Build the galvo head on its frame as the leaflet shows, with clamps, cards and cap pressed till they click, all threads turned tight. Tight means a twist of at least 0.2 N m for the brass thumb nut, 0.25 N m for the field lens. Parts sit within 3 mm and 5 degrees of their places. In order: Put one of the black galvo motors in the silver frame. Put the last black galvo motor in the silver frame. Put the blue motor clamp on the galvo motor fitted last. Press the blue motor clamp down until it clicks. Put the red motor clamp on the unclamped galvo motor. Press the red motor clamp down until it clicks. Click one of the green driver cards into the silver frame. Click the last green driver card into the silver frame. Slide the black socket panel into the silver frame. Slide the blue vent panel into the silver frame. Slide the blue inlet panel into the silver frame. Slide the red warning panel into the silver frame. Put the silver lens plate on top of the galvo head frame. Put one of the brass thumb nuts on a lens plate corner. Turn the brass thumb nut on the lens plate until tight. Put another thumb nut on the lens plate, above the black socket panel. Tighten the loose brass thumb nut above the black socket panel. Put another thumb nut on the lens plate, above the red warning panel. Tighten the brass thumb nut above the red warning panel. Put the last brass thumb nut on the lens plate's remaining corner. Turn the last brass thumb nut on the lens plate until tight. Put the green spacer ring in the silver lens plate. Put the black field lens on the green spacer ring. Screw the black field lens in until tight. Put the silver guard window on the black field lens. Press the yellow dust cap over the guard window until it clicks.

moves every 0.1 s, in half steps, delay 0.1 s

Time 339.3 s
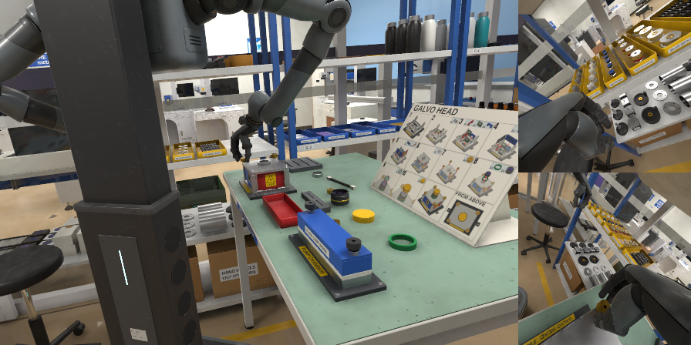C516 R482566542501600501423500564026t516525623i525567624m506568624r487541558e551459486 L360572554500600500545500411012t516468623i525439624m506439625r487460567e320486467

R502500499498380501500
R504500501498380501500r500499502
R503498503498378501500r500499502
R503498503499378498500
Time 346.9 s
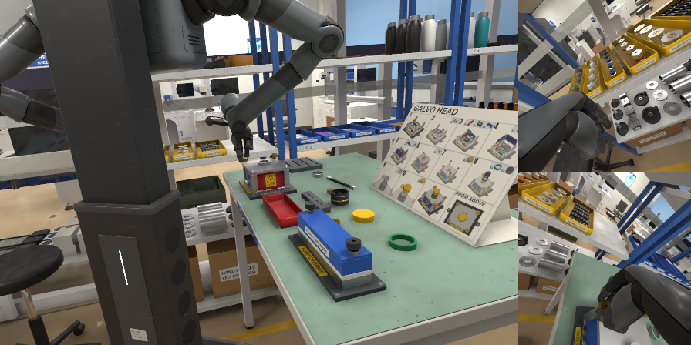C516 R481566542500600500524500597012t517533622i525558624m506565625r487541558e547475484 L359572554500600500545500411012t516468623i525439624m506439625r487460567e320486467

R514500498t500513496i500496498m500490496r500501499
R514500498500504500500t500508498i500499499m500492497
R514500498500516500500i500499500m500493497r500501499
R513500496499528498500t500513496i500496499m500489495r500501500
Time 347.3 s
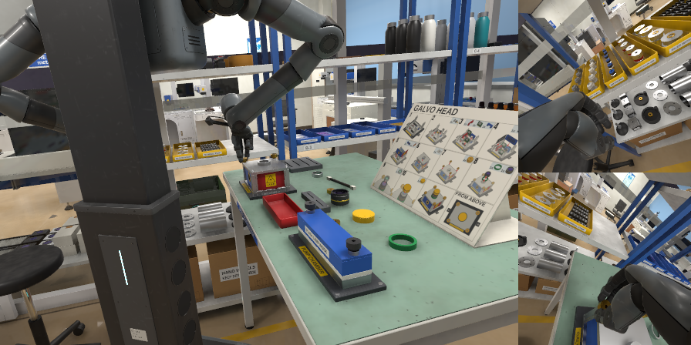C516 R481566542500600501526500597015t517531623i525560624m506565625r486542557e547475484 L360572555500600500545500411012t516468623i525439624m506439625r487460567e320486467

R511500496499534498500t501521493i499491497m500486494
R508500498499534498500t500522492i499489496
R509500495499522498500t501523492i499489496m500485494
hold
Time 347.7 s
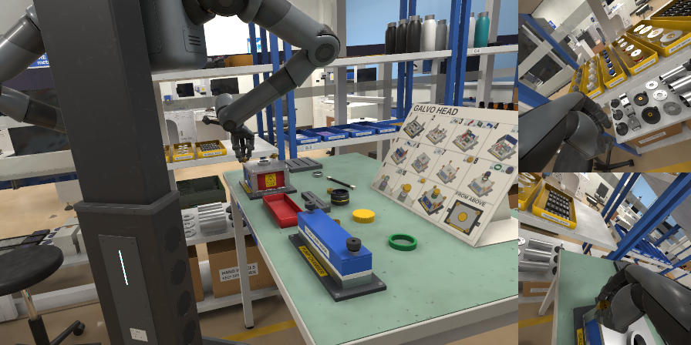C516 R481566542500600501547500588015t516531623i525560624m506564625r486543557e544480484 L360572555500600500545500411012t516468623i525439624m506439625r487460567e320486467

Ri499490497
R511500495499502498500
Rt503521493
Rt502520493i499491497m500486494 L501498497
Rt502515496i500494498m500490496
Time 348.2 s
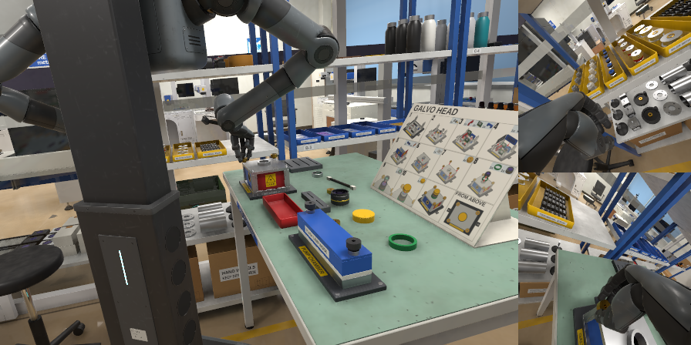C516 R481566542500600501548499588015t516531623i525560625m506564625r486543557e544481484 L360572555500600500545500411012t516468623i525439624m506439625r487460567e320486467

R509500495499498498500t500505499i500498500m500497499e503492503
R509502495500496500500t500499500i500501500m500501500e505490503
R508502493500494500500i500501500
R506502494497490499500t499499500i500502500m500502500
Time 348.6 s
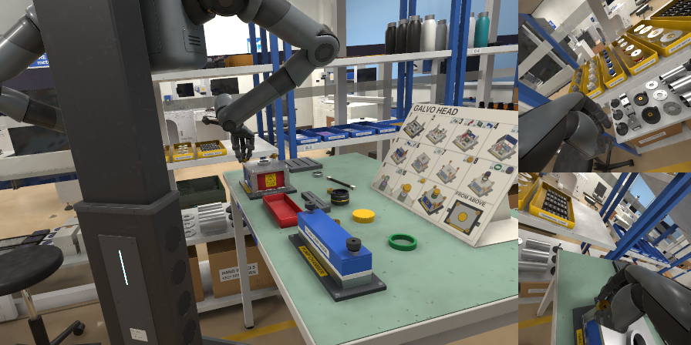C516 R482566542500600501546499589018t517529624i525562625m506565625r486543557e544480485 L360572555500600500545500411012t516468623i525439624m506439625r487460567e320486467

R503502497497478499500t499498500i500501500m500502500
R501502497500462500500t499496500i500504499m500504500r500499501
R499500498500434500500t500496500i501505499m500503500r500499505e527450492
R499500498500410500500i501505499m500501500
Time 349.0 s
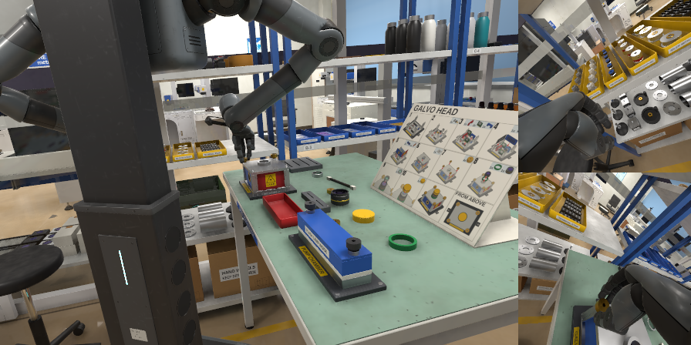C516 R482567542501600501526499597025t516526624i525566625m506569625r486543557e546477483 L360572555500600500545500411012t516468623i525439624m506439625r487460567e320486467

R500500500500398500500t501499500i500502500r500499505e526434496
R499500498498400501500t501500500r500499505
R502500499498420501500
R500500500499446503500t500501500r500499503
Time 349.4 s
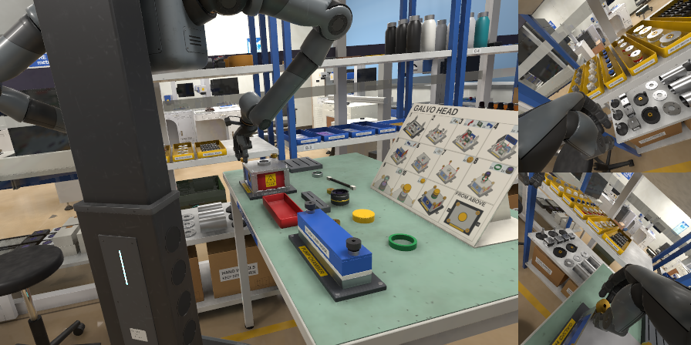C516 R482566542502600501457500590028t517524624i526569624m506569625r487541564e551464483 L360572554500600500545500411012t516468623i525439624m506439625r487460567e320486467

R499500498499472503500r500499502
hold
hold
R500500500500500500500
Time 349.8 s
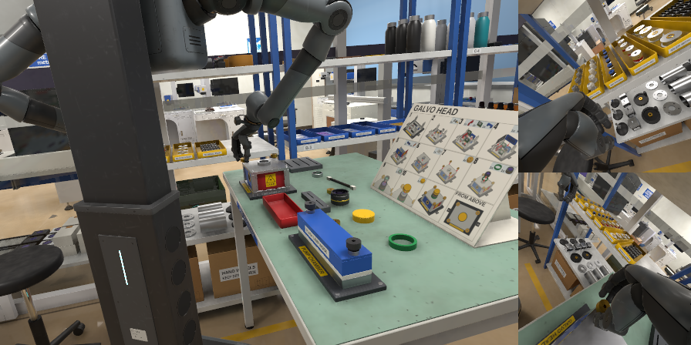C516 R482566542500600501442500581027t517525624i526569625m506569625r487540566e552461484 L360572554500600500545500411012t516468623i525439624m506439625r487460567e320486467

R500500500t500503500i500498500m500497500
R500500500500502500500t500505500i500496500m500494500
R500500500500506500500t500505500i500496500
R500500500500508500500t500499500i500495500m500495500
R500498500500508500500t500502499i500501500m500499499e499496504
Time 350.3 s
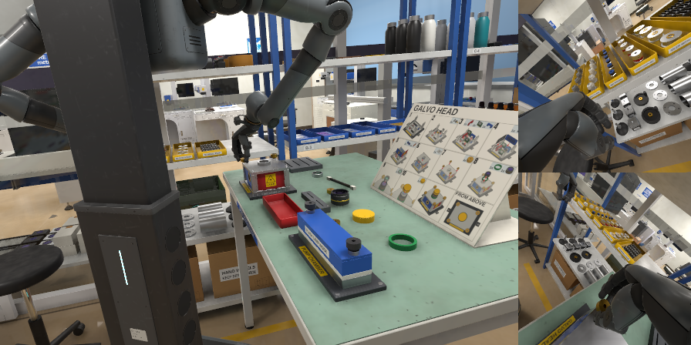C516 R482566542501600500443500582022t517527624i525566625m506565625r487540567e552461484 L360572554500600500545500411012t516468623i525439624m506439625r487460567e320486467

R500500500500516500500t502521493i499492497m500490495r500500499
R500500500500528500500t504536485i499485494m500483491r500500497
R500500500500550500500t503529489i499488496m500486494
R501498502500570500500t504529489m500485494r500500497
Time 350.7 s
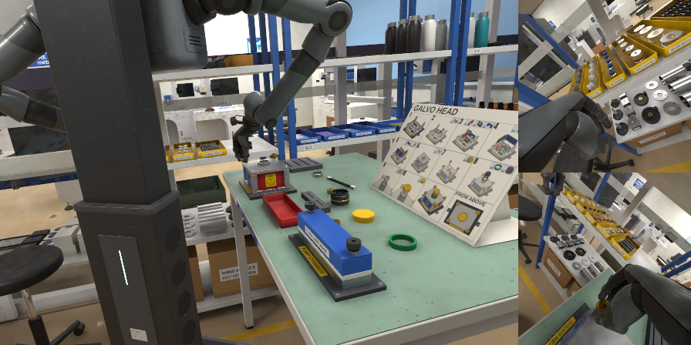C516 R482566542500600500454500589016t516530623i525562623m506563624r487540566e552462484 L360572554500600500545500411012t516468623i525439624m506439625r487460567e320486467

R503498503500580500500t506533486i499488496m500482492r500500497e485544500
R505500503501578497500t507535484i499486495m500480490r500500497
R507500502501560497500t508537482i499485494m500477489r500500497
R508500500499540498500i499486495r500500497
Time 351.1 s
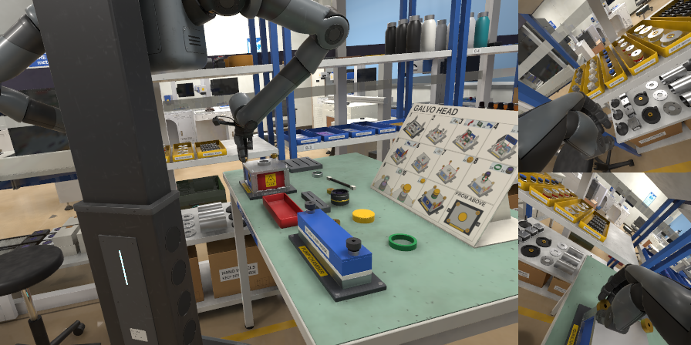C516 R481566542500600500506500600015t514531623i525560623m506564625r487540562e549471483 L360572554500600500545500411012t516468623i525439624m506439625r487460567e320486467

R508500500499520498500t510535484i499488495m500478490
Rt510531487i499490496m500482492r500501498
Rt510526490i499492497m500484493r500501498
R508500500t510523492i499494498m500486494
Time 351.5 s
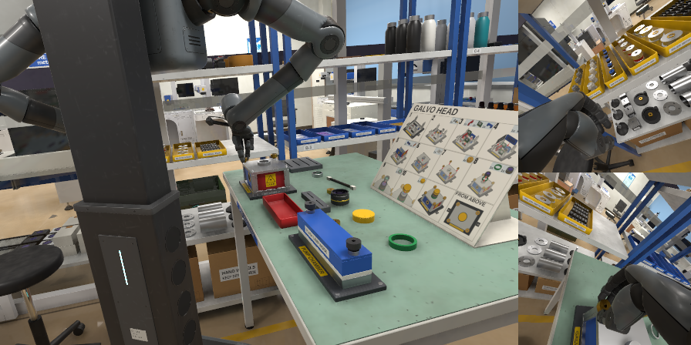C516 R481566542500600500524500597014t512531623i525560623m506565625r487540559e547475483 L360572554500600500545500411012t516468623i525439624m506439625r487460567e320486467

R508500500500504500500t509520494i499494499m500487495r500501499
R508500500500512500500t508519494i499494498m500486494e495502506
R506500500499526498500m500487495r500502499
R506500500499546498500t507518494
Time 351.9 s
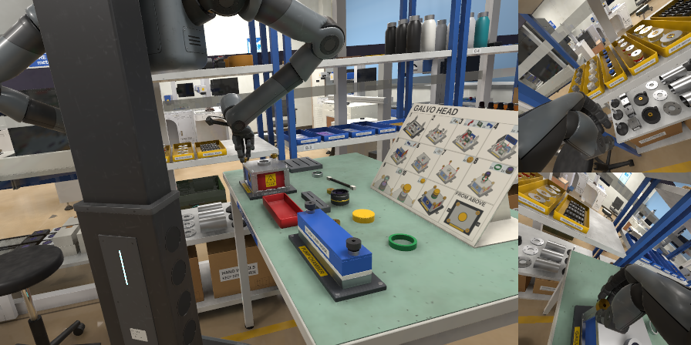C516 R482566542500600501530499595016t515531623i525562624m506564625r487542557e547476483 L360572554500600500545500411012t516468623i525439624m506439625r487460567e320486467

R506500498499560498500t507520494i499492498
R505500496499552498500t508524492i499490497m500486494e473536508
R507500496499538498500t508526491
R502500499500520500500t507525491i499487496m500488495
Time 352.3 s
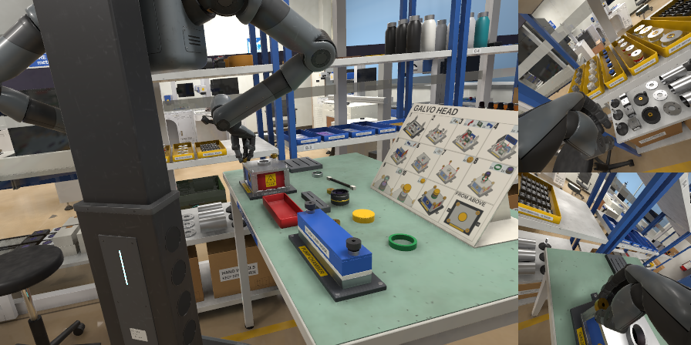C516 R482566542501600500560499580016t516530623i525564625m506562624r486543556e542483485 L360572555500600500545500411012t516468623i525439624m506439625r487460567e320486467

Rt507523492i499488496m500490496
R500500500t506521493i499489496m500491496
Rt506520494m500492497
Rt505515496i499492498m500494498
Rt502505499i500497499m500498499
Rt500499500i500501500m500501500
Rt500499500i500501500
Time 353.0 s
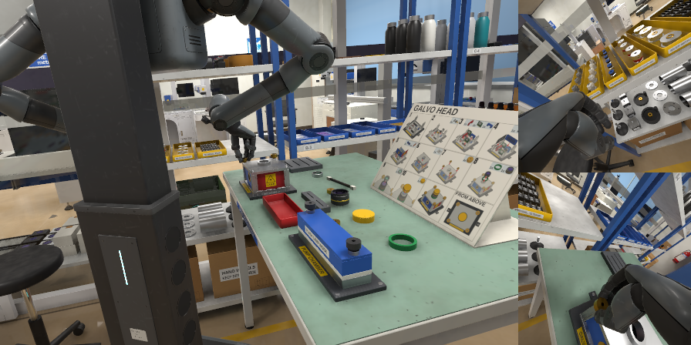C516 R483566541501600500566499575017t516529624i525565625m506561625r486543556e541485485 L360572554500600500545500411012t516468623i525439624m506439625r487460567e321486467

Rt500499500i500502500m500502500
Rt500498500i500502500m500502500
Rt501495500i501505500m500507500r500499502
R500498500t501493500i501507500m500509500r500499505
Ri500504500m500507500r500499505
Rt500497500r500499505
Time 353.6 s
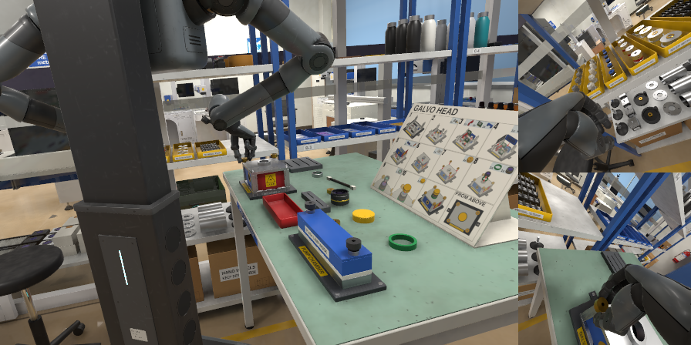C516 R482566541501600500566499575026t516525624i526569625m506567625r486543557e541485485 L360572554500600500545500411012t516468623i525439624m506439625r487460567e321486467

Rr500499505
Rr500499505
Rt500501500
Rt500501500r500499502
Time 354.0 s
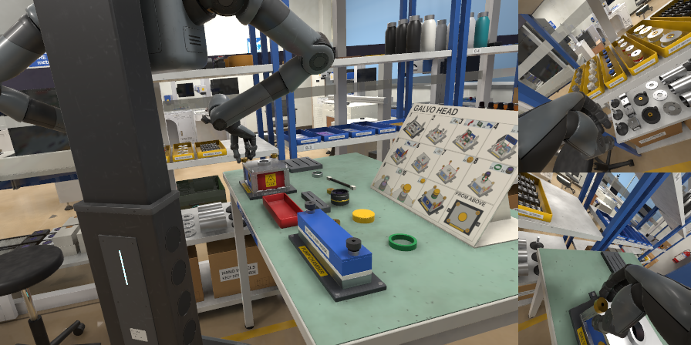C516 R482566541501600500566499575035t517521624i526572625m506572625r487541565e541485485 L360572554500600500545500411012t516468623i525439624m506439625r487460567e320486467

R500498500
R500490500
R500480500
R500466500
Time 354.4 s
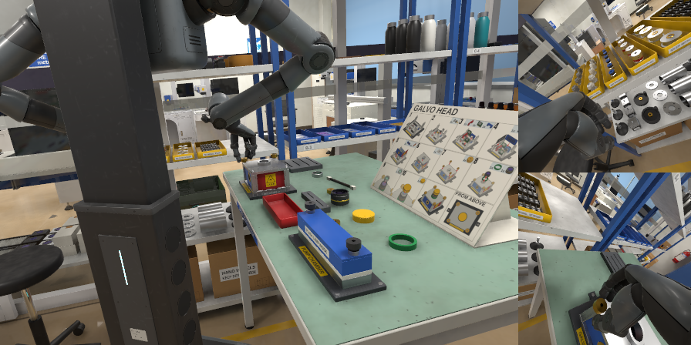C516 R482565541501600500566499575034t517522624i526572625m506572625r487540567e541484485 L360572554500600500545500411012t516468623i525439624m506439625r487460567e320486467

R500458500
R500472500e508486504
R500490500
hold
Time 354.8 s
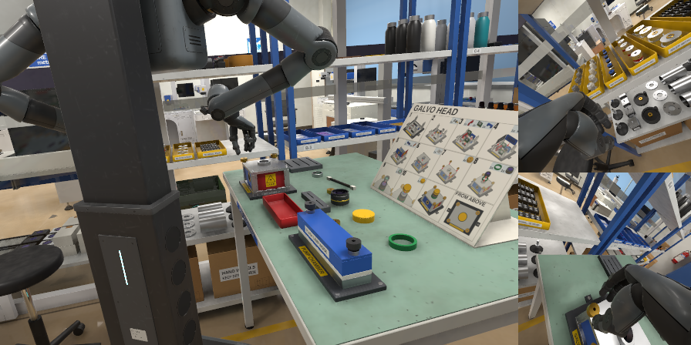C516 R482558541500600500566499575034t517522624i526572625m506572625r487540567e543482485 L360572554500600500545500411012t516468623i525439624m506439625r487460567e321486467

hold
R513500500500498500500t500497500i500503500m500503500
R527500500500494500500
R552500501500488500500
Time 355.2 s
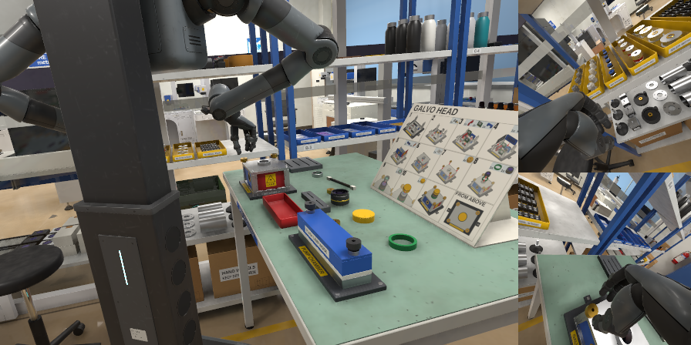C516 R484558542501600500566499576036t517521624i526573625m506573625r487540567e543481485 L360572554500600500545500411012t516468623i525439624m506439625r487460567e320486467

R574498502500484500500e546444459
R592498501501480502500e547432448
R599500496501480502500e542430441
R599498488500484500500e535434437
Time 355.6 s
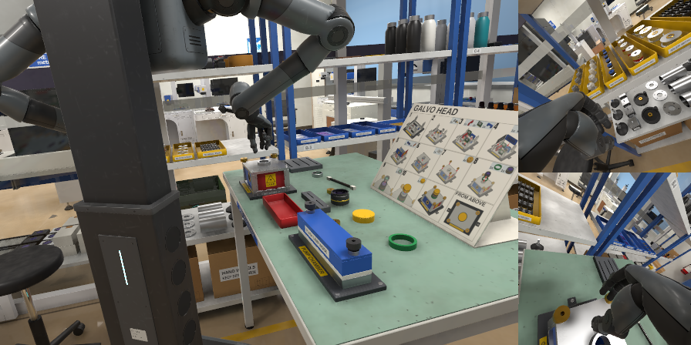C516 R501558542500600500556500583039t517519624i526575625m506575625r487540567e552471476 L360572554500600500545500411012t516468623i525439624m506439625r487460567e320486467

R593498477500490500500e527440437
R586498467500494500500e518448438
R582498460e512454438
R578498449500504500500e507454441
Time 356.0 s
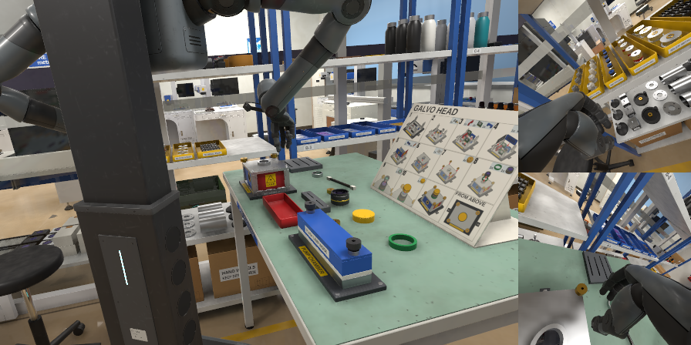C516 R520557537500600500549500587039t517519624i526575625m506575625r487540567e558458463 L360572554500600500545500411012t516468623i525439624m506439625r487460567e320486467

R573498440500510500500
R566498429500514500500
R564498422500518500500
R559498415500522500500
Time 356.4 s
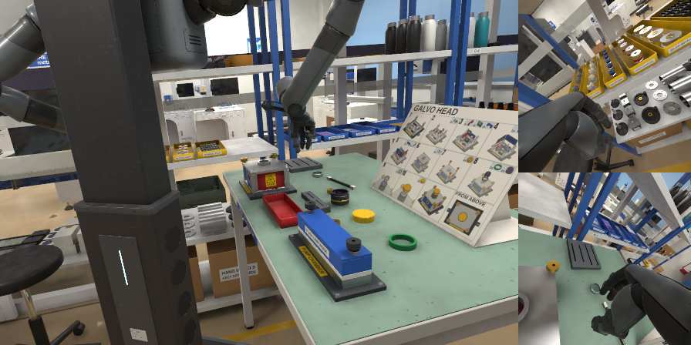C516 R536557523500600500556500583039t517519624i526575625m506575625r487540567e559448450 L360572554500600500545500411012t516468623i525439624m506439625r487460567e321486467

R557498413500524500500
R554504416500522500500
R550514424498520501500
R537538443498514501500
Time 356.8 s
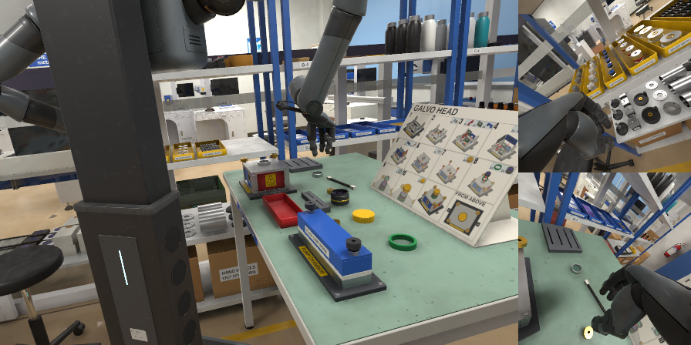C516 R548557504500600501569499573039t517519624i526575625m506575625r487540567e557439440 L360572554500600500545500411012t516468623i525439624m506439625r487460567e321486467

R523562466500510500500
R510578484e508560527
R503580495
R500560500
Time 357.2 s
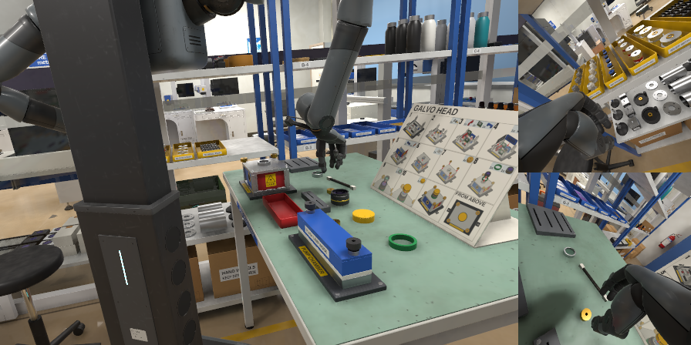C516 R552571498500600500573500568039t517519624i526575625m506575625r487540567e557445441 L360572554500600500545500411012t516468623i525439624m506439625r487460567e320486467

R497536499
R498516501
hold
hold
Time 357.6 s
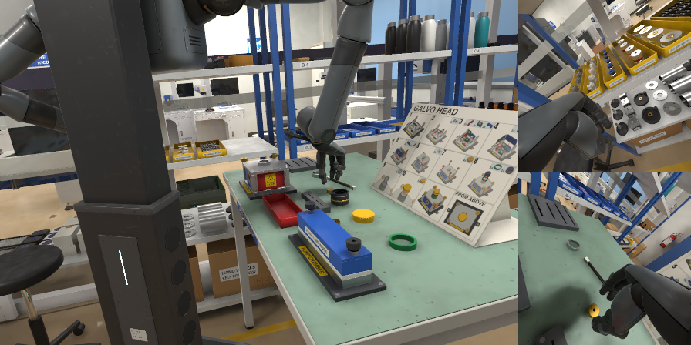C516 R552578498500600500573500568039t517519624i526575625m506575625r487540567e558453444 L360572554500600500545500411012t516468623i525439624m506439625r487460567e320486467

hold
hold
R505516503
R506532505499500498500
R506540505
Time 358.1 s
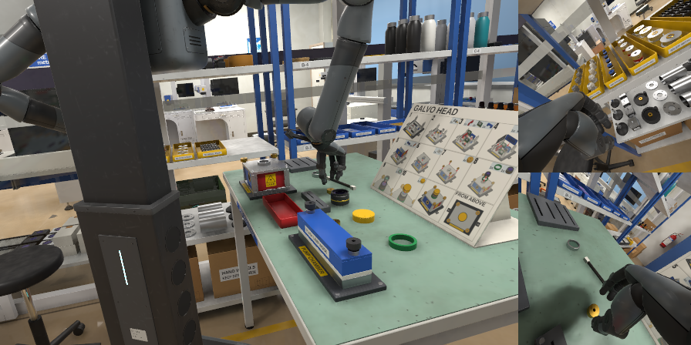C516 R553579498500600500573500568039t517519624i526575625m506575625r487540567e558454444 L360572554500600500545500411012t516468623i525439624m506439625r487460567e320486467

R503538503
R503530501
R500520500
hold
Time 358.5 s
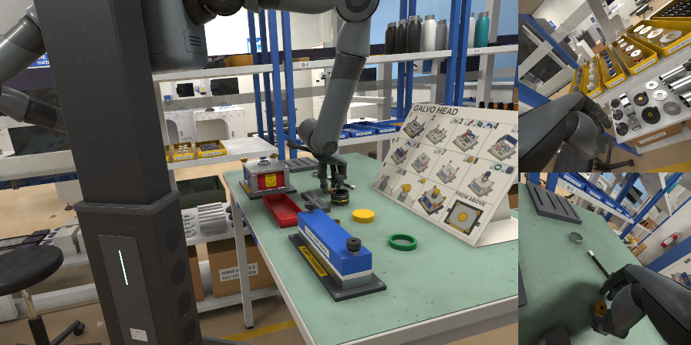C516 R553587499501600500573499568039t517519624i526575625m506575625r487540567e557461447 L360572554500600500545500411012t516468623i525439624m506439625r487460567e320486467

R499502498
hold
R500500500
Rt500504500i500497500m500497500
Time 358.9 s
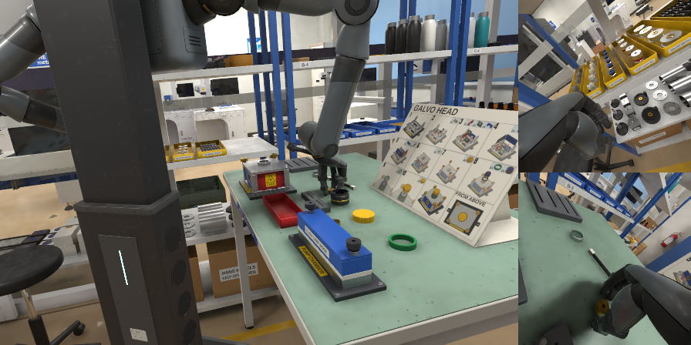C516 R553588499501600500573499568039t517519624i526575625m506575625r487540567e557462447 L360572554500600500545500411012t516468623i525439624m506439625r487460567e320486467

Rt500506500i500495500m500495500
Rt500506500m500495500
Rt500505500i500495500m500495500
Rt500505500i500495500m500495500
Ri500495500m500495500
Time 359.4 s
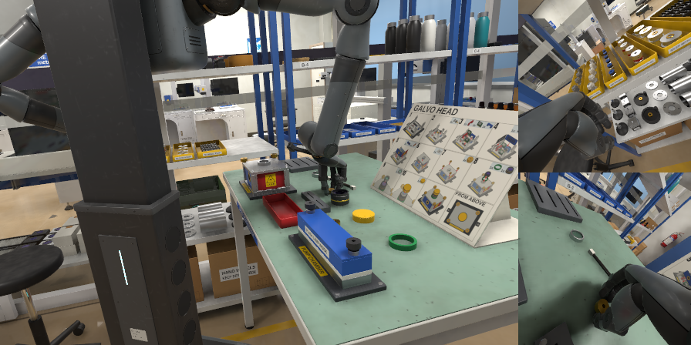C516 R553588499501600500573499568029t517524624i526570625m506570625r487540567e557462447 L360572554500600500545500411012t516468623i525439624m506439625r487460567e320486467

Rt500504500i500495500m500495500
Rt500505500i500495500m500495500
Rt500500499i500499500m500497500
Rt501507498i500497499m500497499r500500499
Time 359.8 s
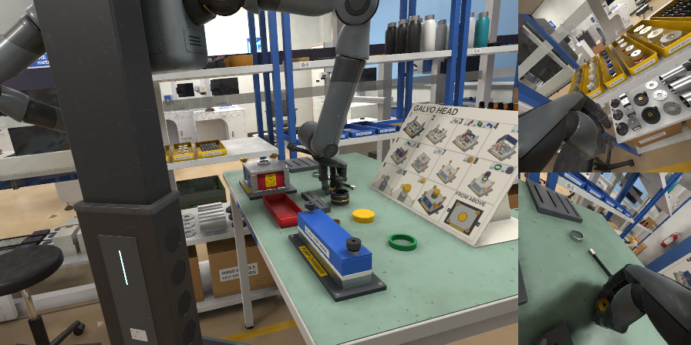C516 R553588499501600500573499568020t517528624i525565625m506564625r487540567e557462447 L360572554500600500545500411012t516468623i525439624m506439625r487460567e320486467

Rt501514496i500494498m500495497r500500497
Rt502519494i499492497m500493496
Rt502517495r500500497
Rt502517495i499492498m500492497r500500497
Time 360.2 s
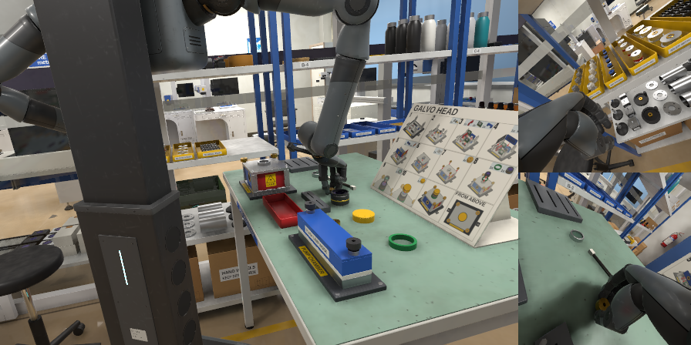C516 R553588499501600500573499568017t517530623i525564625m506564624r487540564e557462447 L360572554500600500545500411012t516468623i525439624m506439625r487460567e320486467

Ri499491498r500500497
Rr500500497
hold
R500496500r500500497
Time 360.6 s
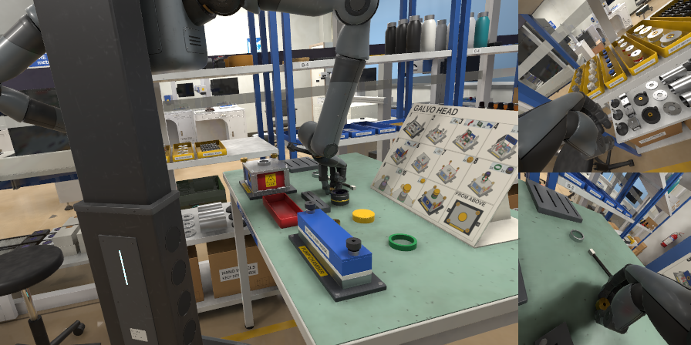C516 R553588499501600500573499568017t517530623i525564625m506564624r487540561e557462447 L360572554500600500545500411012t516468623i525439624m506439625r487460567e320486467

R500478500
R501456502e505464496
R495434512500496500500r500501499
R489422524500490500500
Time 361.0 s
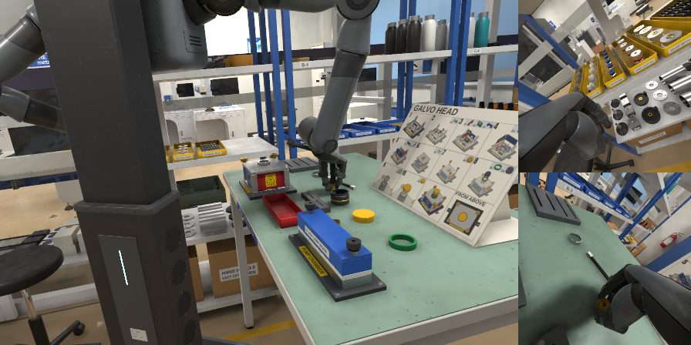C516 R553585499501600500573499568017t517530623i525564625m506564624r487540558e557458446 L360572554500600500545500411012t516468623i525439624m506439625r487460567e320486467

R477432549500480500500
R466452573500470500500r500501499
R456470589501464502500
R454476596501460502500
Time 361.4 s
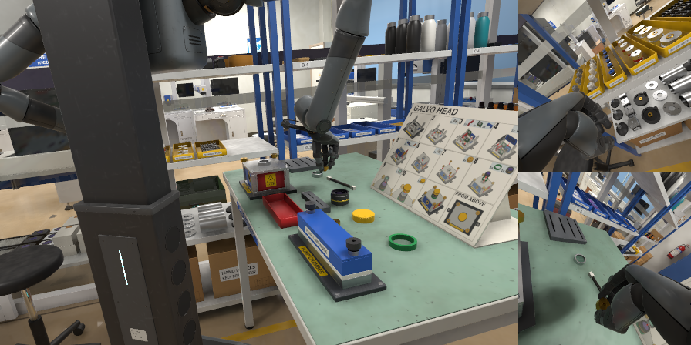C516 R550571506501600500565499576017t517530623i525564625m506564624r487541558e558449445 L360572554500600500545500411012t516468623i525439624m506439625r487460567e320486467

R455478600500460500500e503510545
R454478600500460500500e503508556
R451476599500460500500
R451476599500458500500
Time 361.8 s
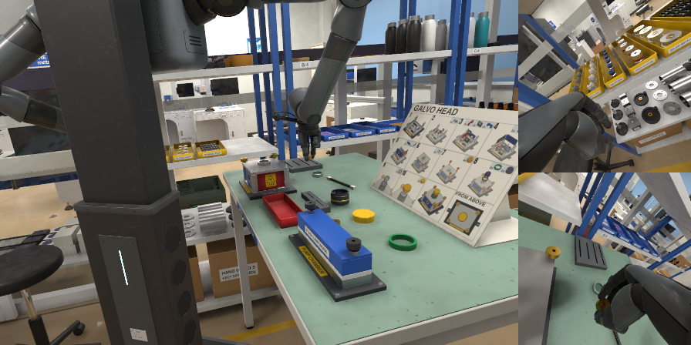C516 R539565530501600500537500593017t517530623i525564625m506564624r487542557e559451454 L360572554500600500545500411012t516468623i525439624m506439625r487460567e320486467

R452478596500460500500
R455476598500460500500
R457478591500462500500
R461480583501466502500e485490574
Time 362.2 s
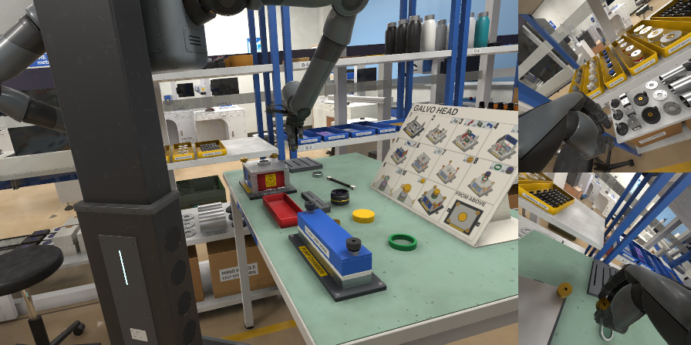C516 R528560551501600500508500600017t517530623i525564625m506564624r487542557e558452468 L360572554500600500545500411012t516468623i525439624m506439625r487460567e320486467

R472486557501476502500
R482490537500486500500
R492496515500494500500
hold
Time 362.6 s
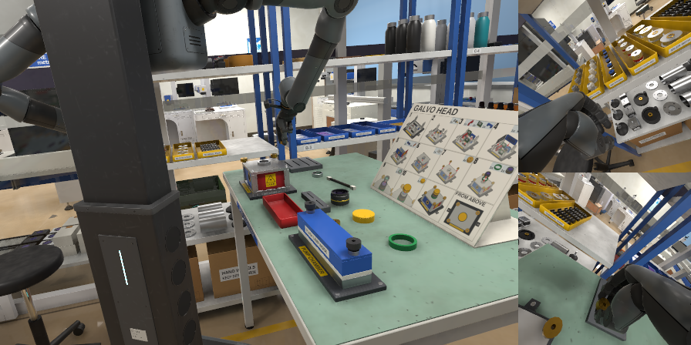C516 R522557564500600500490500599017t517530623i525564625m506564624r487542557e555450480 L360572555500600500545500411012t516468623i525439624m506439625r487460567e320486467

hold
hold
B499500500
B490500500
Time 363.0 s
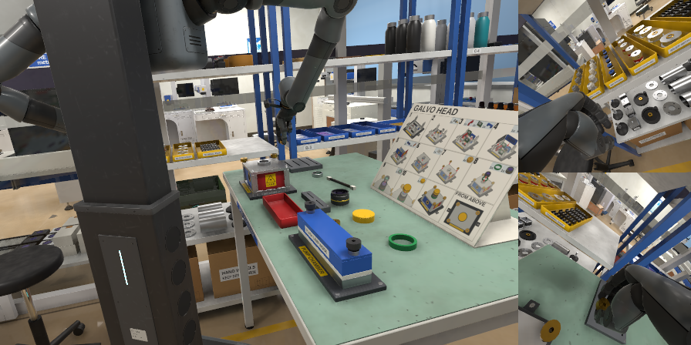C516 R521557565500600500488500599017t517530623i525564625m506564624r487542557e555450481 L360572554500600500545500411012t516468623i525439624m506439625r487460567e320486467

B475500500
B460500499
R496490487 B453500498
B453500498
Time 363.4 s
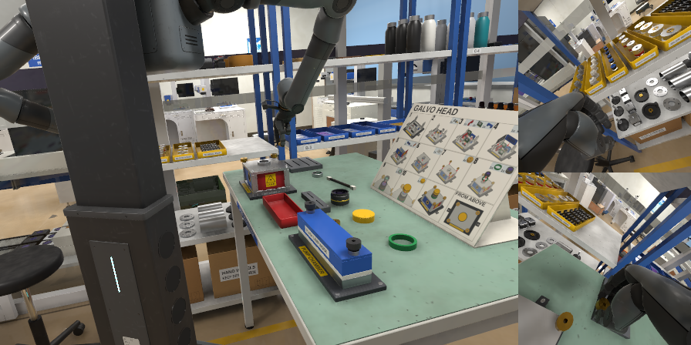C516 R519558558500600499488501599017t517530623i525564625m506564624r487542557e552450472 L357572547500600499545499411012t516468623i525439624m506439625r487460567e318486458

B463500498
B480500499
hold
hold
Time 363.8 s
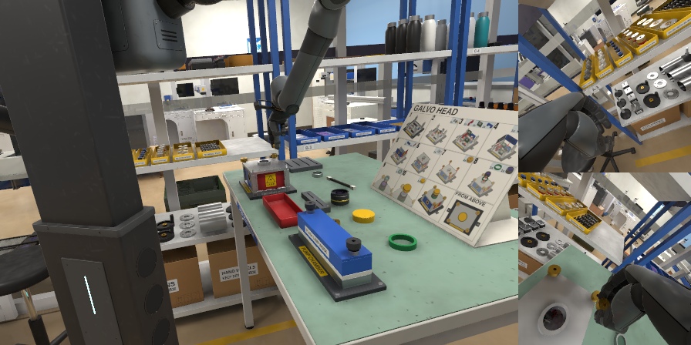C516 R513555539500600501488499599017t517530623i525564625m506564624r487542557e547450457 L352571529500600501545501411012t516468623i525439624m506439625r487460567e313486443

hold
hold
hold
hold
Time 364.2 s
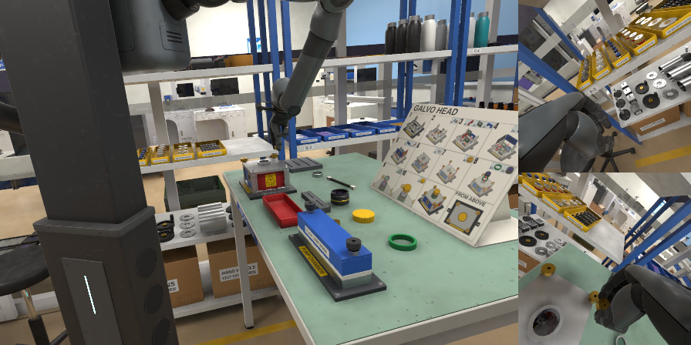C516 R514557542500600499488501599017t517530623i525564625m506564624r487542557e547450457 L353572532500600499545500411012t516468623i525439624m506439625r487460567e313486444

hold
hold
hold
R499498498500498500500
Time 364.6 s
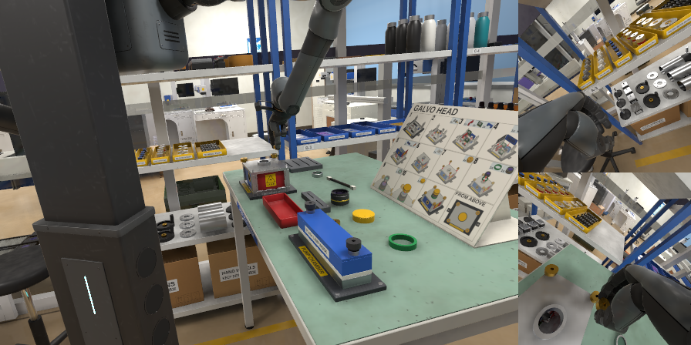C516 R514557541500600500488500599017t517530623i525564625m506564624r487542557e547450457 L352572531500600500545500411012t516468623i525439624m506439625r487460567e313486443

R492488488500482500500
R488480481500464500500
R487486477500450500500
R484496476501444502500
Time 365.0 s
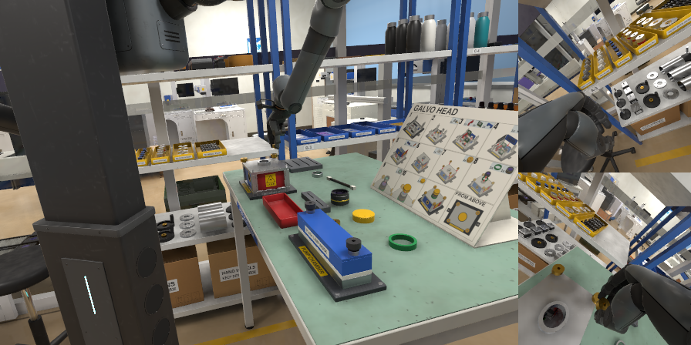C516 R512555540500600500475500597017t517530623i525564625m506564624r487542557e548448456 L352571531500600500545500411012t516468623i525439624m506439625r487460567e313486443

R483500474501440502500
R483500472500440500500
R483500472498442501500
R481500472498442501500
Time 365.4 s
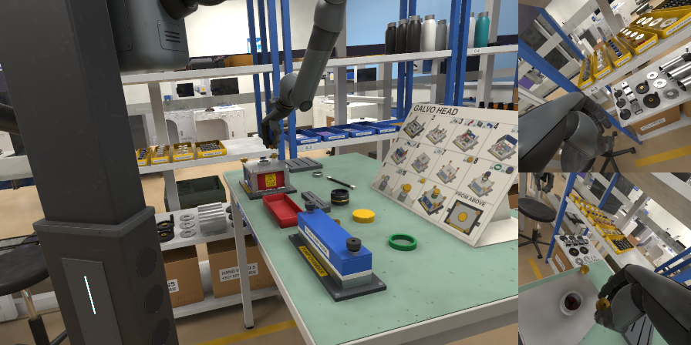C516 R509554534500600500437500577017t517530623i525564625m506564624r487542557e548446457 L352572531500600500545500411012t516468623i525439624m506439625r487460567e313486443

R481500472501440502500
R483500474501440502500
R483500474498442501500
R482500474498442501500
